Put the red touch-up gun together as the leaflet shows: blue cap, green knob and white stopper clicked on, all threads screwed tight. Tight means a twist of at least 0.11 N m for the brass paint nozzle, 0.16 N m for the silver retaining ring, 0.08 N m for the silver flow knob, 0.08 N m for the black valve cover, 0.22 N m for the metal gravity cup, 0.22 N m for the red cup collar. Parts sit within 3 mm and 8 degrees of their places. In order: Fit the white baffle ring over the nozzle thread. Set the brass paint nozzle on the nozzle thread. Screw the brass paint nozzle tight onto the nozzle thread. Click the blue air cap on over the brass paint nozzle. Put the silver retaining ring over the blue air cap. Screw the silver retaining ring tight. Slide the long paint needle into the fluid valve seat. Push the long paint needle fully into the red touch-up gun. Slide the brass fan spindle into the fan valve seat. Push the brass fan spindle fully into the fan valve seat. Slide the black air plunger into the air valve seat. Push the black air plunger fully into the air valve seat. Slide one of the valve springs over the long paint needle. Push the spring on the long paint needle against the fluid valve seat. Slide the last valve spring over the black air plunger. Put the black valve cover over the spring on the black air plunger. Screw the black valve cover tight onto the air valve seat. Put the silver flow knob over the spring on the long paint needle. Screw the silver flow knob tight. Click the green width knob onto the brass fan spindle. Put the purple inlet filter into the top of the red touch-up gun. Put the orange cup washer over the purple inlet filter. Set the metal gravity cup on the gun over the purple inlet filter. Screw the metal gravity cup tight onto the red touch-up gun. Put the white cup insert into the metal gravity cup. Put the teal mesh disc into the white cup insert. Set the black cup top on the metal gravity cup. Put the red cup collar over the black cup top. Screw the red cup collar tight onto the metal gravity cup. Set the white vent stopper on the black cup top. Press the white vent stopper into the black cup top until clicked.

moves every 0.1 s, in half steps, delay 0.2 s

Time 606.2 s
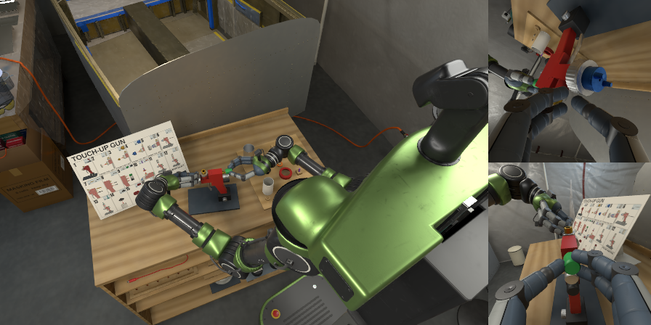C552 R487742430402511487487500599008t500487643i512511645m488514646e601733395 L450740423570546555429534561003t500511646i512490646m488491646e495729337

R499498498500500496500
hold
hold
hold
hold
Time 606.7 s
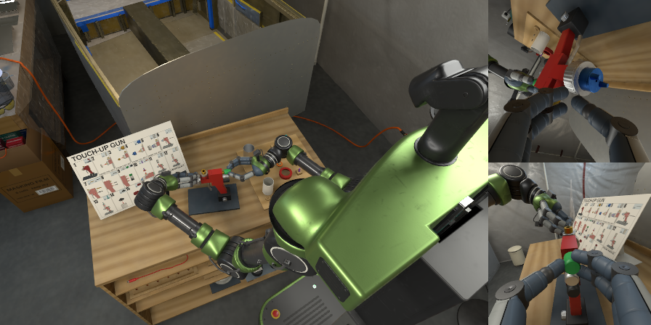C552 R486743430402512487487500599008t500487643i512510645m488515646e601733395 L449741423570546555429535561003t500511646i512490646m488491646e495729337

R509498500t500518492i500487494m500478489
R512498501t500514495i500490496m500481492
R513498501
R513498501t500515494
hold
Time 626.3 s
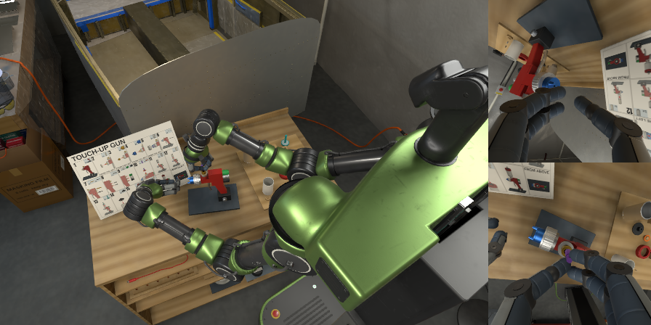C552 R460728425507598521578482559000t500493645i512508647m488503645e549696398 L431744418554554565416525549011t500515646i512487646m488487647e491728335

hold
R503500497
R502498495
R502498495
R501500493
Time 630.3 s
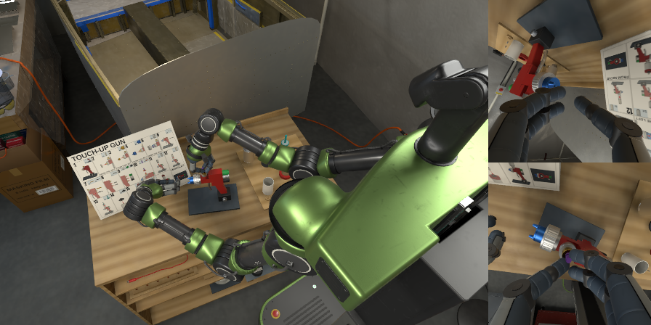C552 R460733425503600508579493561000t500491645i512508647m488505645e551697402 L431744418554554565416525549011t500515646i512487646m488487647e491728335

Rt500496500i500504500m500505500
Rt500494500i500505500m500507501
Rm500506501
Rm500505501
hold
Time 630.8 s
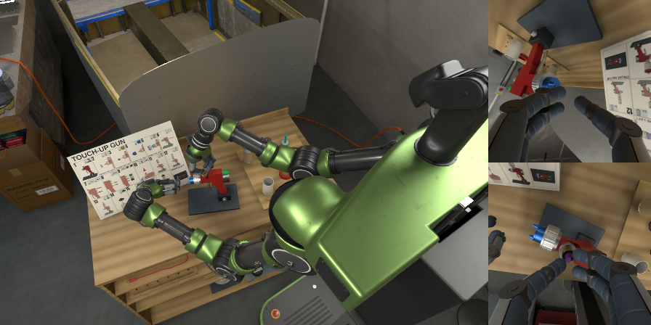C552 R460733425503600508579493561010t500485645i512514647m488512646e551697402 L431744418554554565416525549011t500515646i512487646m488487647e491728335

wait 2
Rm500501500
R504492500
R504484500
R504474500
R504466498
R504468498
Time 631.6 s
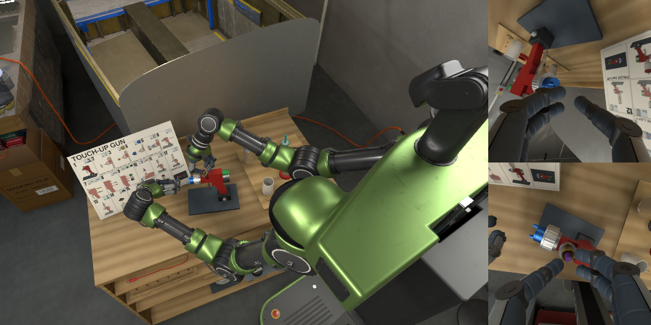C552 R460731426503600508579493561014t500484645i512515647m488515646e551697402 L431744418554554565416525549011t500515646i512487646m488487647e491728335

hold
hold
hold
hold
R509478505t500492500i500508499m500508500
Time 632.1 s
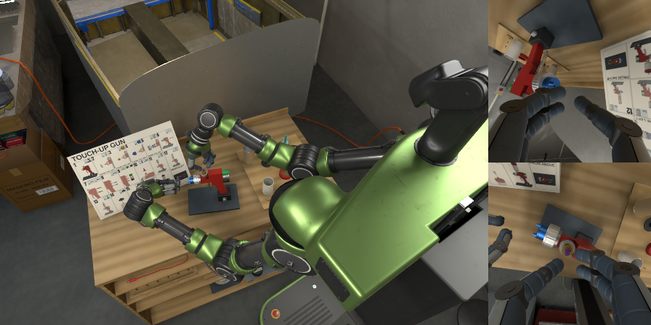C552 R460727426503600508579493561014t500484645i512515647m488515647e550696402 L431744418554554565416525549011t500515646i512487646m488487647e491728335

R517464514t500491500i500509499m500509500
R539476537499498503500
R562508560i500505500
R584544581499498503500m500502500
R598566588499498503500
R607576588497498503500
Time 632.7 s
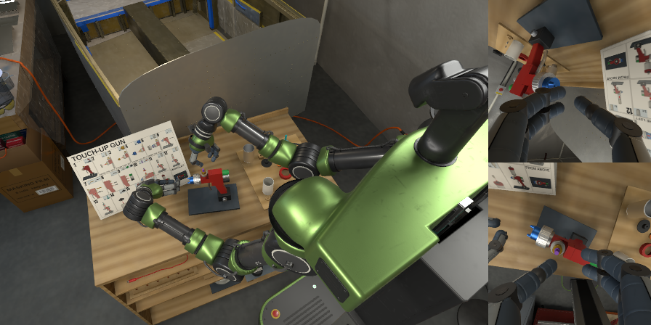C552 R466725432502600508578494562031t500475645i512524646m488523647e555700406 L431744418554554565416525549011t500515646i512487646m488487647e491728335

R612580584497498503500
R616576578497498503500
R620576573
R625572569496500502500
R630570565496502502500
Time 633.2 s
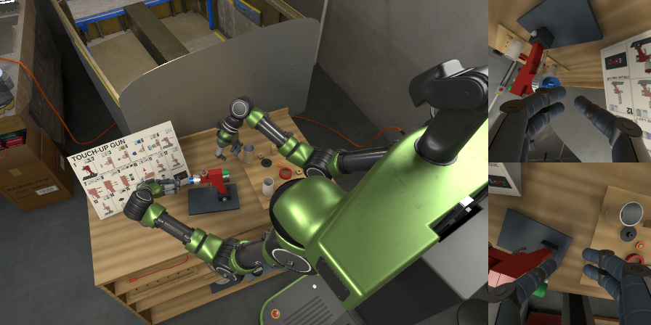C552 R488741450499600506578497563032t500475645i512524646m488524647e572713411 L431744418554554565416525549011t500515646i512487646m488487647e491728335

R633564561496502502500
R637562557496502502500
R640556554496504500500
R641556551
R636556549497506497500
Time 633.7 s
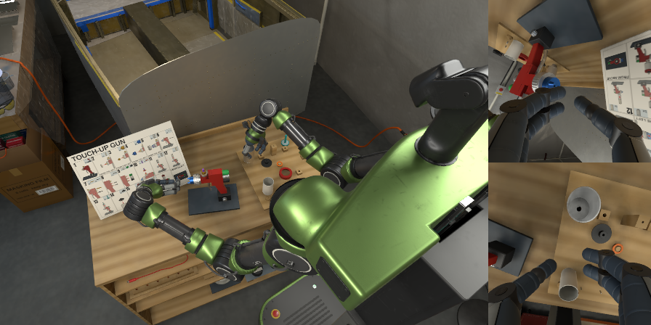C552 R515755463498600503578500562032t500475645i512524646m488524647e590723412 L431744418554554565416525549011t500515646i512487646m488487647e491728335

R620560543496506495500
R586568531
R549576517
R520572506
R507560501
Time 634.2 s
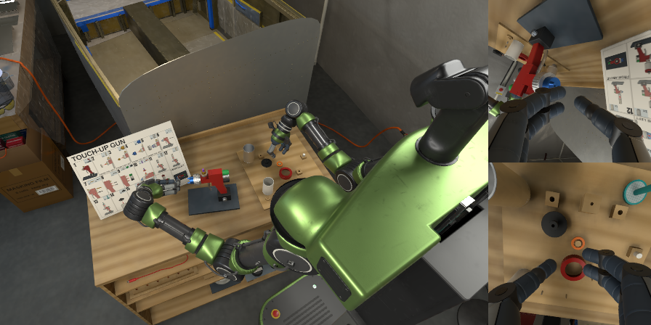C552 R539768472499600500580500559032t500475645i512524646m488524647e600727411 L431744418554554565416525549011t500515646i512487646m488487647e491728335

R502536499
hold
hold
hold
hold
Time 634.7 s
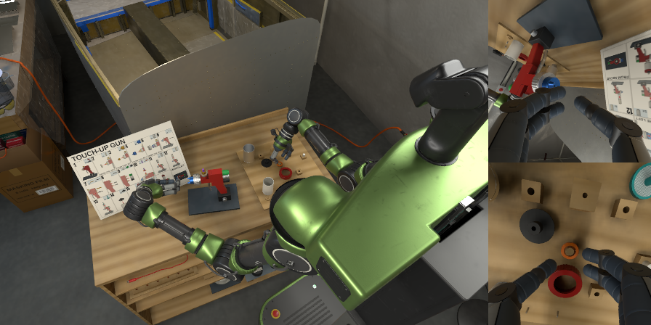C552 R541778473500600500580500559032t500475645i512524646m488524647e601728410 L431744418554554565416525549011t500515646i512487646m488487647e491728335

R502500499
R502504499
R500510500
R501512502
R501512502
R503512501
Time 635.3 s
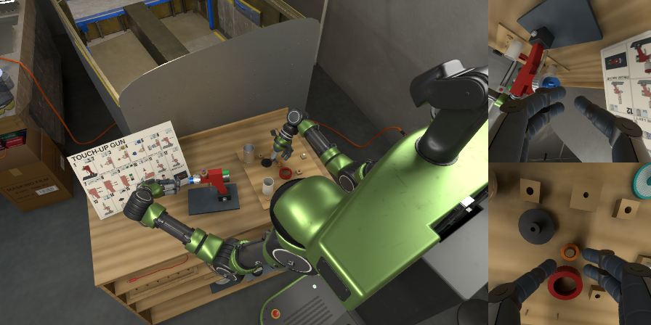C552 R540779473500600501581500559032t500475645i512524646m488524647e601728410 L431744418554554565416525549011t500515646i512487646m488487647e491728335

R502512499
R502512499
R502512499
R502512499
R501512502
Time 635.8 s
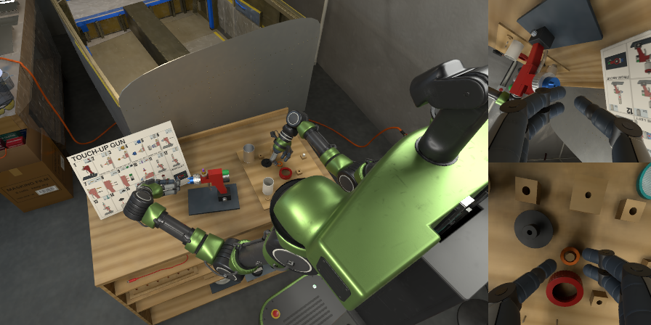C552 R540782473500600501581500559032t500475645i512524646m488524647e601728410 L431744418554554565416525549011t500515646i512487646m488487647e491728335

R501512502
R501512502
R502514499
R502512499
R502510499
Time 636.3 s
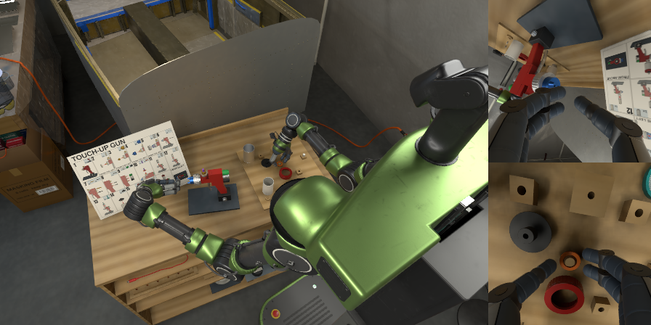C552 R540785474500600501581500559032t500475645i512524646m488524647e601727410 L431744418554554565416525549011t500515646i512487646m488487647e491728335

R502506499
R502504499
R502504499
R502504499
R502504499
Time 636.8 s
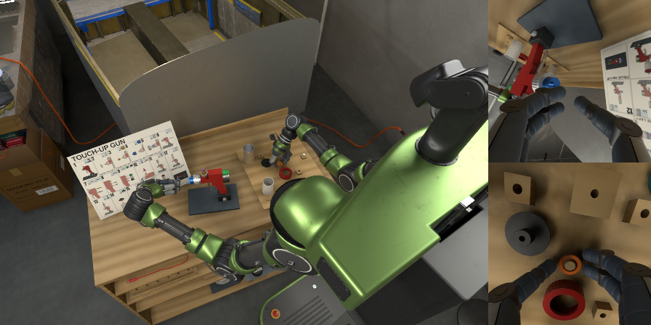C552 R540787474500600501580500559032t500475645i512524646m488524647e601727411 L431744418554554565416525549011t500515646i512487646m488487647e491728335

R502506499
hold
R504498498
hold
Rt500499500
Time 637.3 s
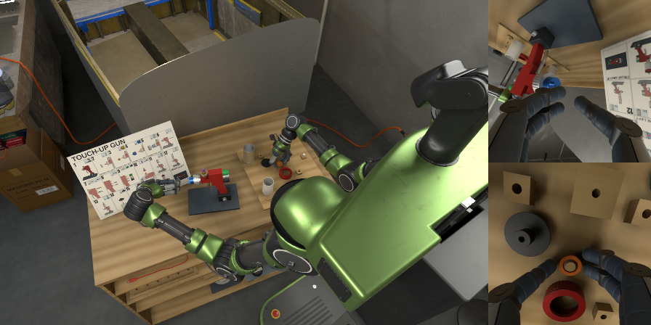C552 R540787474500600501580500559032t500475645i512524646m488524646e600727411 L431744418554554565416525549011t500515646i512487646m488487647e491728335

hold
hold
hold
hold
R501498497
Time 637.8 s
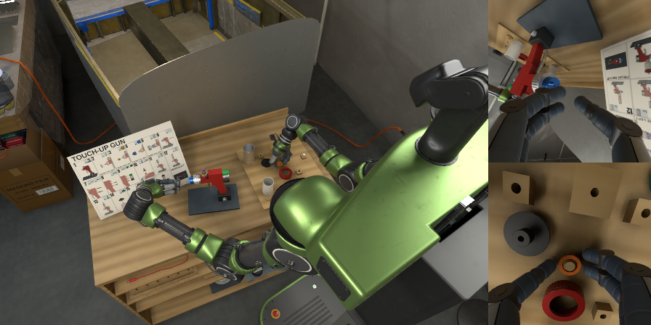C552 R540787474500600501581500559033t500474645i512524646m488524646e601727410 L431744418554554565416525549011t500515646i512487646m488487647e491728335

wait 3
R504498498
hold
Rt500504500i500496500m500495500
hold
Rt500504500i500496500m500495500
Rt500504500i500496500m500495500
Rt500504500i500496500
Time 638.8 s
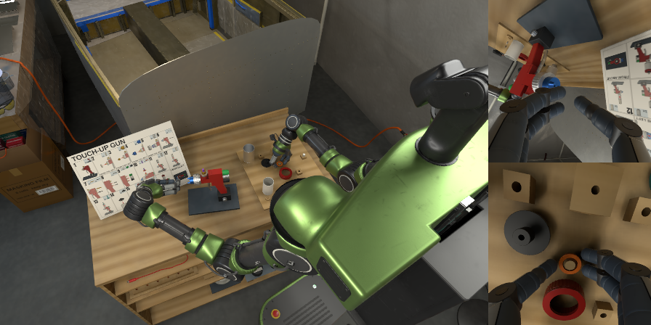C552 R540787473500600501581500559026t500477645i512521646m488521646e601728410 L431744418554554565416525549011t500515646i512487646m488487647e491728335

Ri500499500
Rt500508497i500494498m500494498
Rt500514494i500490496m500489496
Rt500515493i500488496m500488495
Rt500515494i500487496m500486495
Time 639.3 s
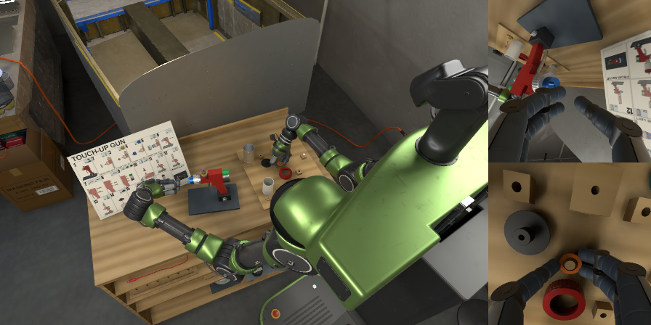C552 R540787473500600501581500559020t500481645i512519646m488518647e601728410 L431744418554554565416525549011t500515646i512487646m488487647e491728335

hold
hold
R502476499
R500450500
R494422505504494500500
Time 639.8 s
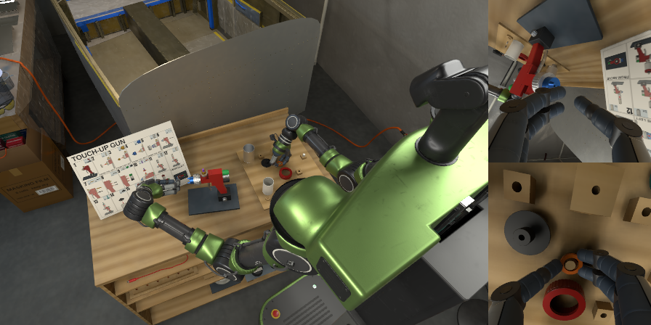C552 R540787473500600501581500559017t500483644i512518646m488517646e601728410 L431744418554554565416525549011t500515646i512487646m488487647e491728335

R483408510512484501500
R464404523522468505500
R446408531532454508500
R429416538539442509500
R420428538541438508500
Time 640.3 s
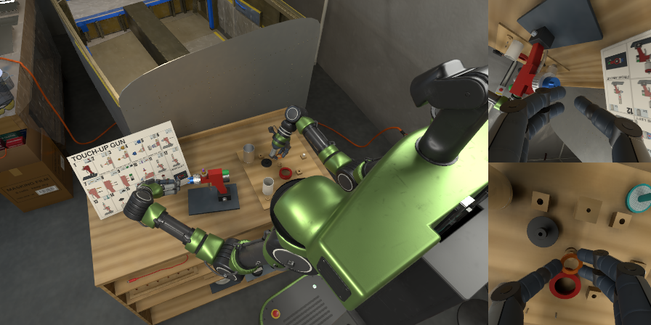C552 R536770476498600508574496567017t500483644i512518646m488517646e598726412 L431744418554554565416525549011t500515646i512487646m488487647e491728335

R414436532541436508500
R409444527541434508500
R408446519541434508500
R405448514541432508500
R407450507538432507500
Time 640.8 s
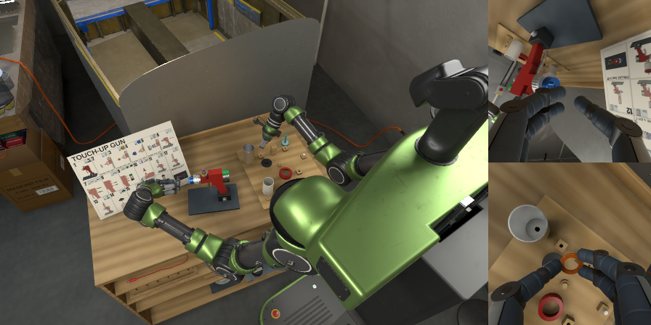C552 R518756484482593533538476589017t500483644i512518646m488517646e588720417 L431744418554554565416525549011t500515646i512487646m488487647e491728335

R406450500537432505500
R406452491537432503500t500513495i500487495
R406452485537432503500
R408456475536430502500
R412458469533430501500
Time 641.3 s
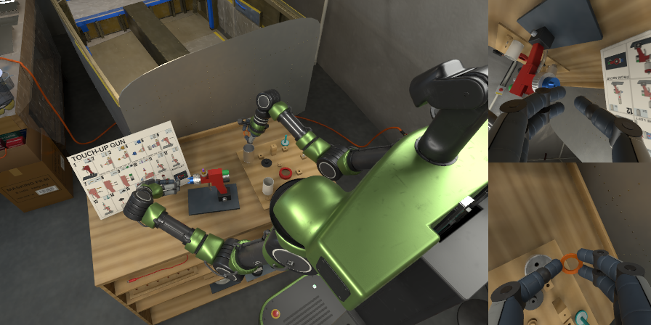C552 R498746485460581542495452587017t500483644i512518646m488517646e578713418 L431744418554554565416525549011t500515646i512487646m488487647e491728335

R416458463532428499500
R418460458531428497500
R422462452531428495500
R428464447530430493500
R434468442529430491500
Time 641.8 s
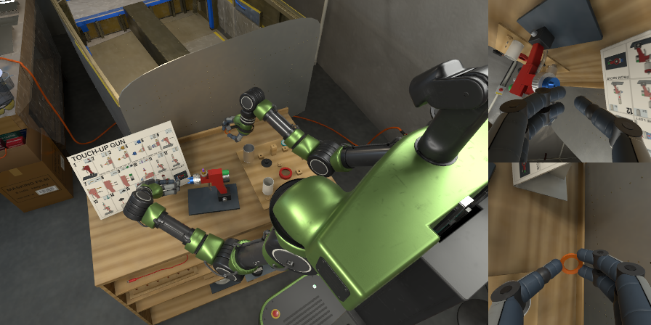C552 R478737478440572535455434560017t500483644i512517646m488517646e569707417 L431744418554554565416525549011t500515646i512487646m488487647e491728335

R439470437528428490500
R445472435527428488500
R450474432529428487500
R456476430528428485500
R462478429528430483500
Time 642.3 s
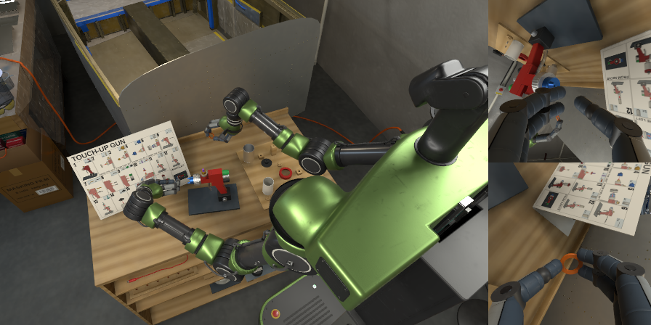C552 R464731466432571516430430515017t500483644i512517646m488517646e560700414 L431744418554554565416525549011t500515646i512487646m488487647e491728335

R468478429526430480500
R475480430525430478500
R481480434525430478500
R488482433524432476500
R493482435525432473500
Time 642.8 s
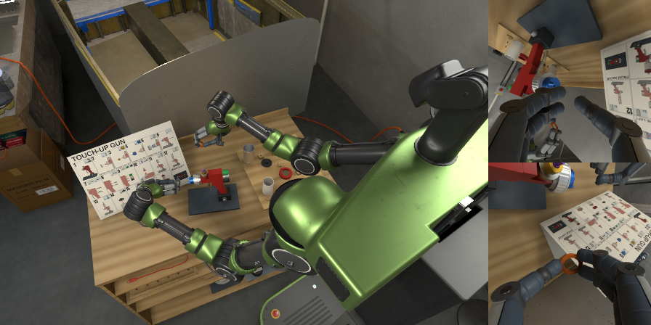C552 R456727451439579496427442465017t500483644i512517646m488517646e552694409 L431744418554554565416525549011t500515646i512487646m488487647e491728335

R499484439526434471500
R504482441526434469500
R509480446527434466500
R512478449528436464500
R516478453527438462500t500512496m500486494
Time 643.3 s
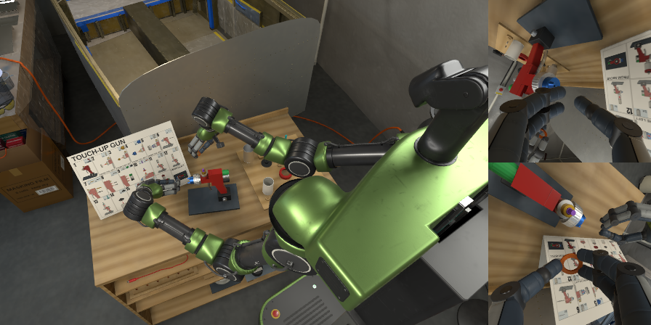C552 R455724438461591487445465424017t500483644i512517646m488517646e545689402 L431744418554554565416525549011t500515646i512487646m488487647e491728335

R519482459527442462500
R521488464525448463500
R519512474523458468500
R516532482518470477500
R511546491510482487500
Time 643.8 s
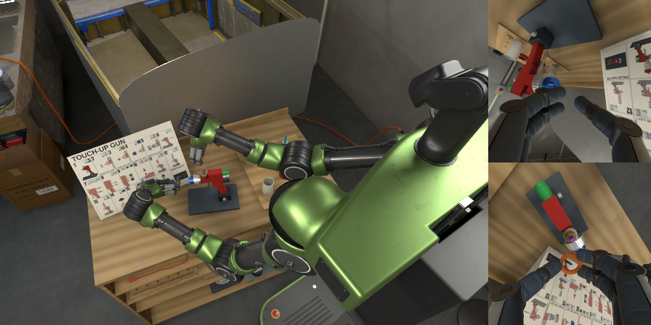C552 R458721429492600495477493403017t500482645i512517646m488516645e541684394 L431744418554554565416525549011t500515646i512487646m488487647e491728335

R507546497
R506532499
R504518498
R504504498
Rt500514495m500488496
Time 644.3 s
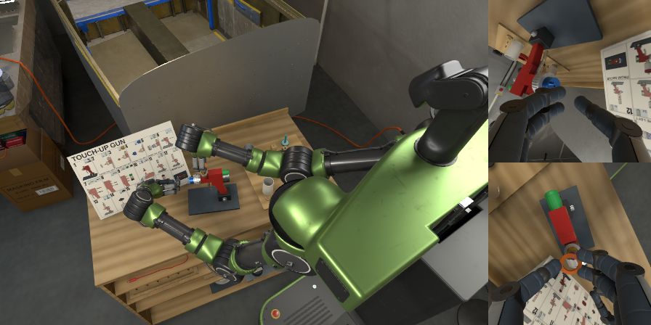C552 R460730428500600500488500401017t500482645i512517646m488516645e542687392 L431744418554554565416525549011t500515646i512487646m488487647e491728335

hold
hold
R504500498
R505502496
R505506496
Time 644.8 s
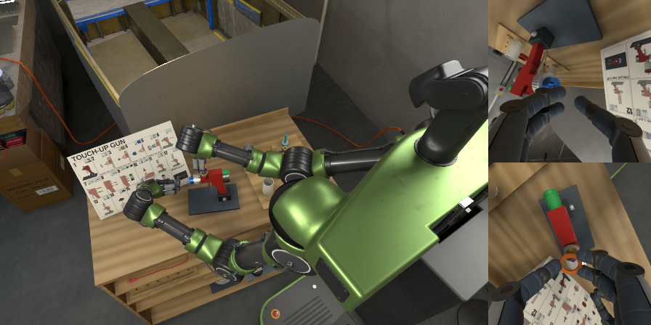C552 R460730428500600500487500401017t500482645i512517646m488516646e542687392 L431744418554554565416525549011t500515646i512487646m488487647e491728335

R506506493
R504506494504500500500
R503508492511500500500
R503508492517500499500
R503510492519500498500
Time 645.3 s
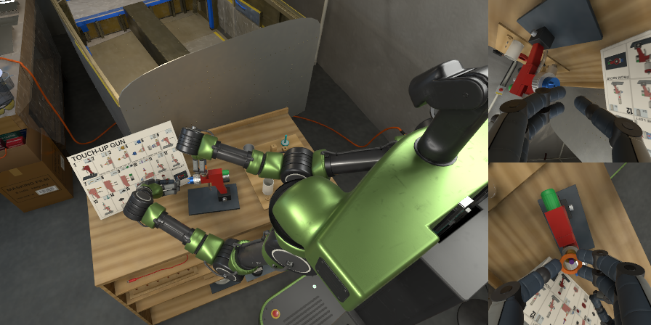C552 R460731427500600501487501401017t500482645i512517646m488516646e542688391 L431744418554554565416525549011t500515646i512487646m488487647e491728335

R504508494519500498500
R504510494519500498500
R504510494517500499500
R505508496
R504506498
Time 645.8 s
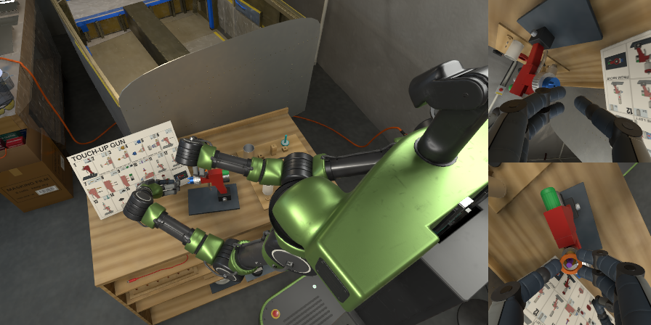C552 R459734426502599514488514402017t500482645i512517646m488516646e542689387 L431744418554554565416525549011t500515646i512487646m488487647e491728335

hold
R504502500
R503500503
hold
R504498505
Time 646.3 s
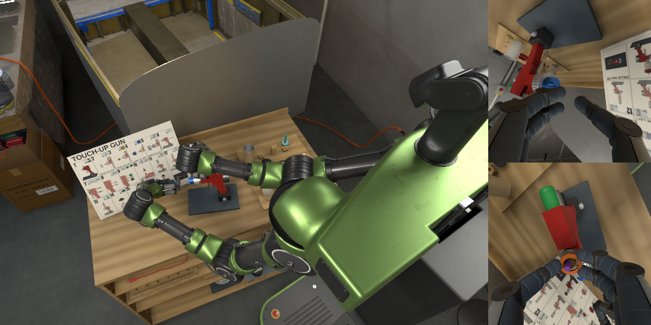C552 R459735426502598518487518402017t500482645i512517646m488516646e542690386 L431744418554554565416525549011t500515646i512487646m488487647e491728335

hold
R506498504
R506498504496500500500
R506500504489500500500
R504500505486500502500
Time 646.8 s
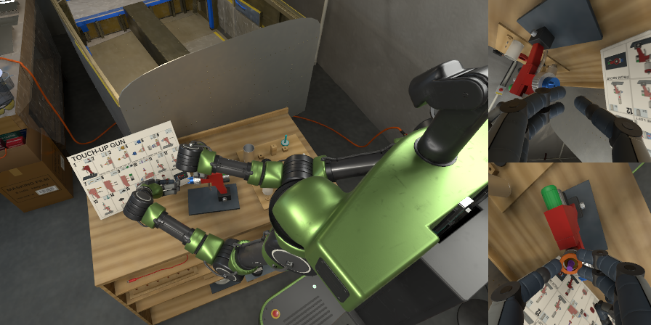C552 R460735427502598517487518402017t500482645i512517646m488516646e542690387 L431744418554554565416525549011t500515646i512487646m488487647e491728335

R504500505482500504500
R505500502480500505500
R504500500479500503500
R504500500484500503500
R504498498
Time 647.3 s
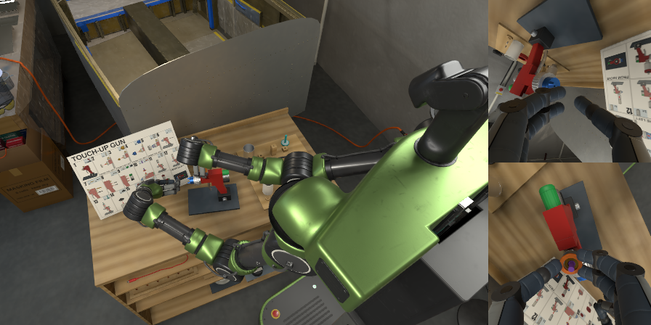C552 R460736427500600506487506401017t500482645i512517646m488516646e542689390 L431744418554554565416525549011t500515646i512487646m488487647e491728335

hold
R505498496
hold
hold
hold
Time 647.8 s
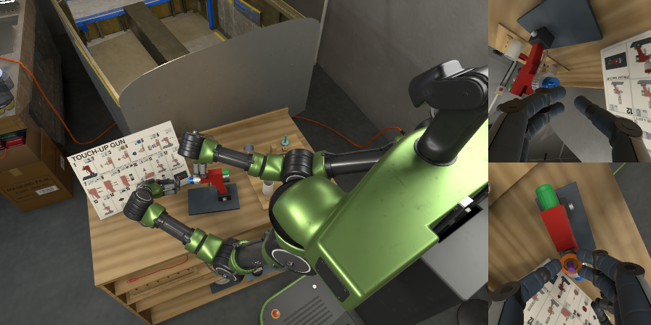C552 R460736427499600500487500401017t500482645i512517646m488516646e543689391 L431744418554554565416525549011t500515646i512487646m488487647e491728335

R504500500
R504504498
R504508498
R504510498
R504508500
R504506500
